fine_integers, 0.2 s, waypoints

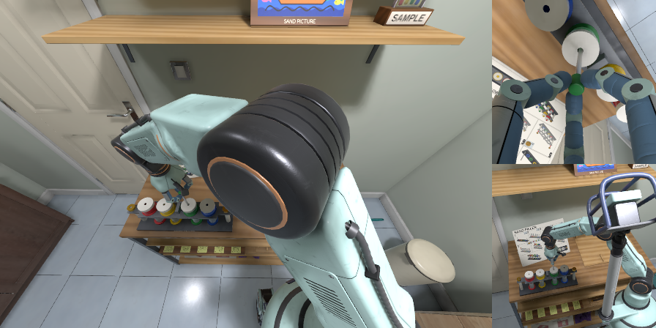R 339 437 267, 9 -5 -99, -33 94 -8, 12, tips 0 -11 147, 14 8 146, -12 7 146. Base. Head 0 50. Camera 45 210 768, 64 0 -76, 0 -100 0
33911,43664,26733,-5248,30159,-997,1180,0,-1137,14662,1352,835,14606,-1246,728,14626,0,0,0,-3,8710

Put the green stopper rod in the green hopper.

34012,43564,24242,-5251,30196,-918,0,0,-792,14523,952,635,14506,-846,528,14426,-7,19,0,-30,8705
